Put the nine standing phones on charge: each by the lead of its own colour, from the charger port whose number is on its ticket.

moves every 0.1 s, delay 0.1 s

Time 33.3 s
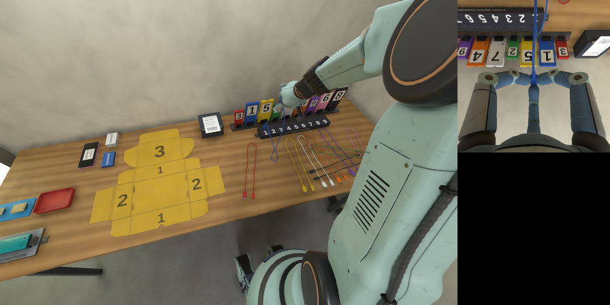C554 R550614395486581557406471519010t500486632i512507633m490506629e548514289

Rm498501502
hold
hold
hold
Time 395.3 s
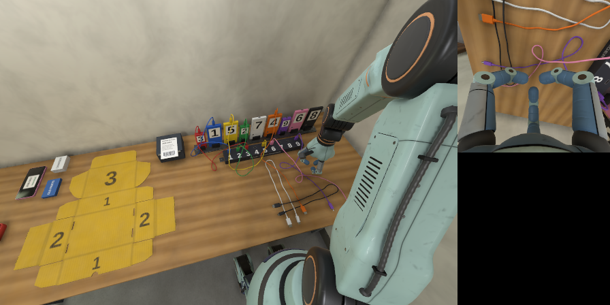C554 R583653340503600491525508596020t500482632i516509632m484509632e560521300

R522504469499548494500
R521504469499548494500
R520504469499548493500
R520504469499548493500
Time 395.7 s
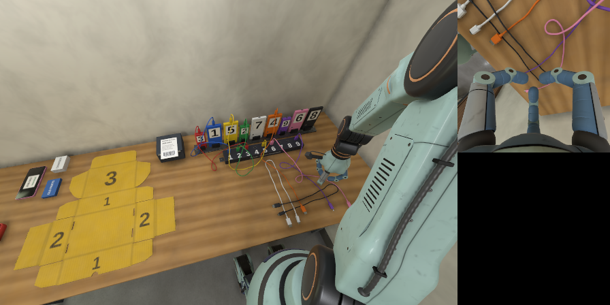C554 R592655327504599487583503555020t500482632i516509632m484509632e564520297

R521504470500548493500
R521506470500547493500
R518516473499542493500
R514526479499534494500
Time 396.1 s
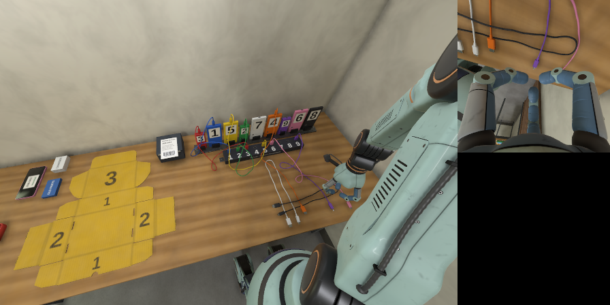C554 R602660313504599484598493483020t500482632i516509632m484509632e570521296

R507532488500519497500
R502531496500506498500
R500519500500501499500
R500506501
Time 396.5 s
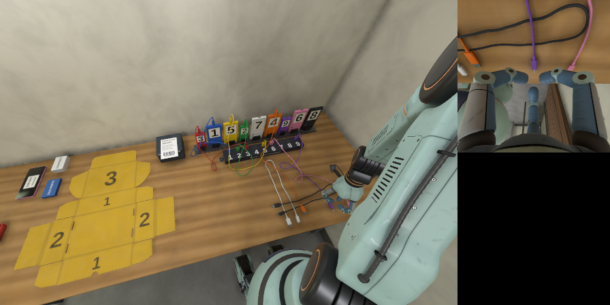C554 R603670311504598483596491472020t500482632i516509632m484509632e577528302

hold
hold
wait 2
R500499500
hold
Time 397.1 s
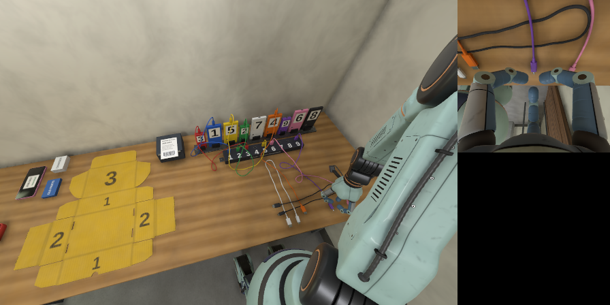C554 R603670311504599483596491473020t500482632i516509632m484509632e577528302

hold
hold
R499509502
R498518503500499500500
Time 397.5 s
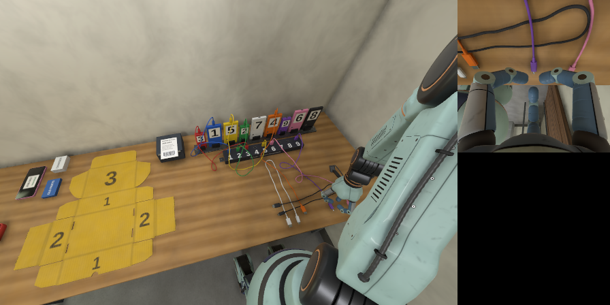C554 R603673312504599483596491473020t500482632i516509632m484509632e577529303

R499520503
R500516502
R500512501
R500510500t500505500i496498500m504498500
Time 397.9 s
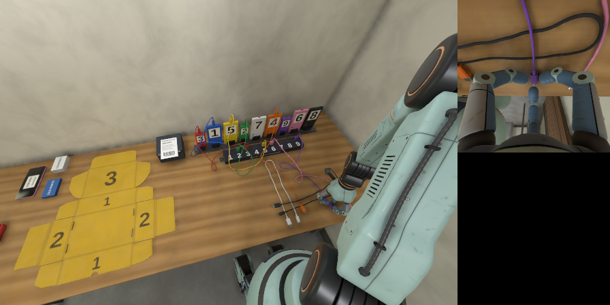C554 R603679312504598483596491473020t500482632i516509632m484509632e580534308

R500506499
R500503498
R500503498t500500499i499500500m499501502
R500502498t500501498i497498497m500500501
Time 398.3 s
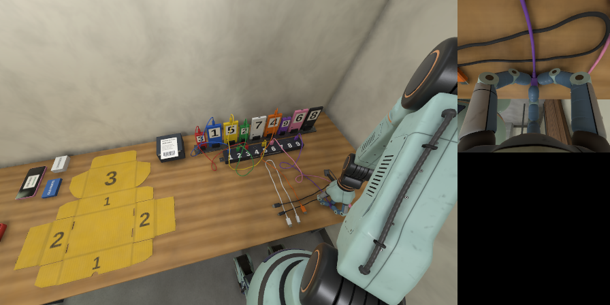C554 R603680312505599483596491474012t500486632i513508633m489507629e581535308

R500502498t500503498i495497496m501499500
hold
Rm501499501
Ri495496496
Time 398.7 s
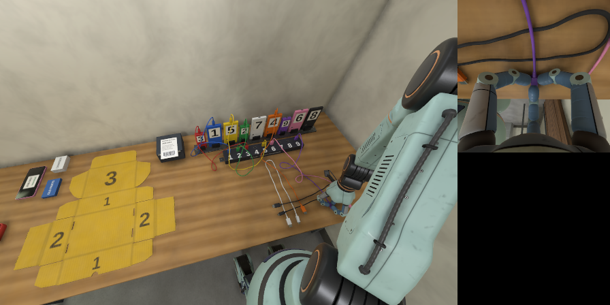C554 R603680312504599483596491474010t500487632i513508632m491505628e581535308

hold
hold
R500493499t500503498m499501502
R500484499
R501476500
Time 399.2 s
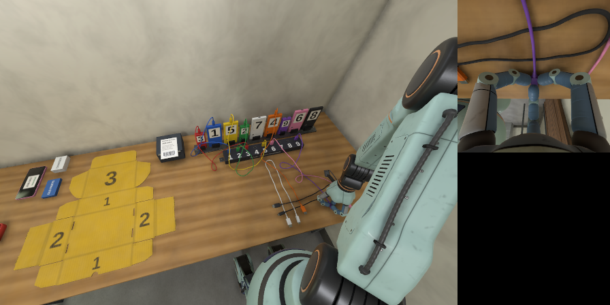C554 R603677311504599484596491473010t500487632i512508632m490506630e580533306

R500469501t500502499i498496499m499501501
R499459502500498501500
R498451506501493501500
R494455517504483503500
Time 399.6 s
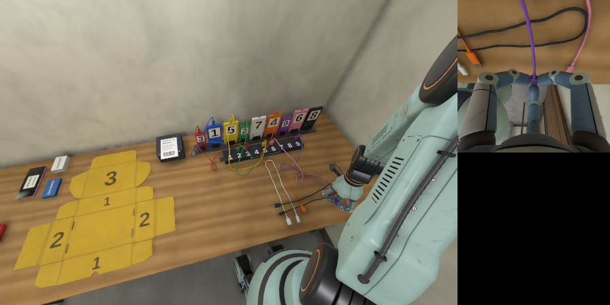C554 R602660313505599485597492478010t500486632i512508632m490506630e571521295

R490467528506472505500t500503498i497496498m501499500
R488479535508465505500i496496497m501499499
R488487537509464504500
R487491537509463503500t500505497i496495497m502499499
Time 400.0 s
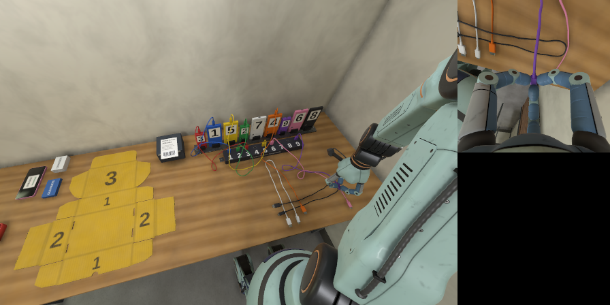C554 R598650324503600496598498518010t500486632i512508632m490506630e564516290

R487491536509462502500
R487491537510462501500
R487491536510463500500
R487492537510463498500t500504498i497495497m499500501
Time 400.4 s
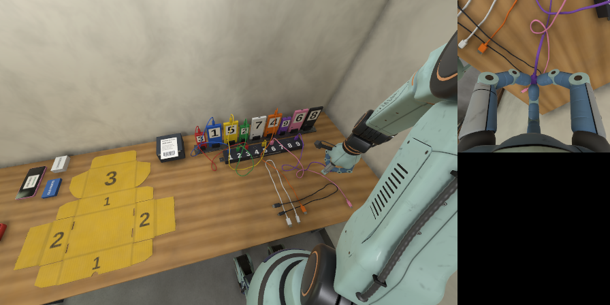C554 R592645343499599512569492572008t500487632i512508632m492505629e562516291

R487492536511463497500i497495498
R487491536511463496500t500503498i498495498m498501502
R488491537511463494500i499496498m497502502
R488492536511464493500i499497499
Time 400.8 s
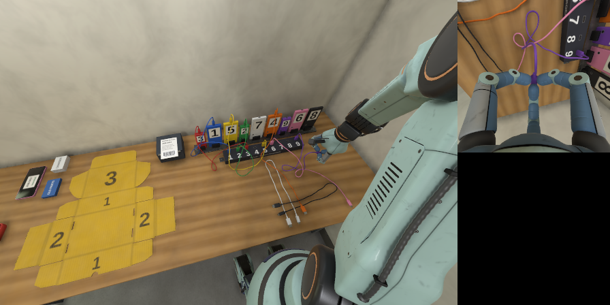C554 R586641359495597525520476595010t500487633i512507633m490506630e561517293

R487491536512464492500t500502499i499498499
R487491537512465491500
R487492536512466490500
R487492537512466489500t500503498i498497498
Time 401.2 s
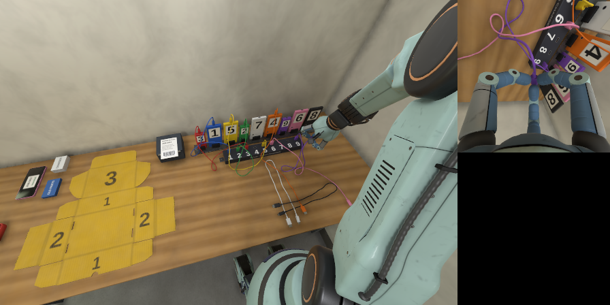C554 R580637376492592538467462586011t500487633i512507633m489507631e560519297

R487491537513467488500
R486491537513467486500
R487492536513468485500
R487495537513470485500m501499500
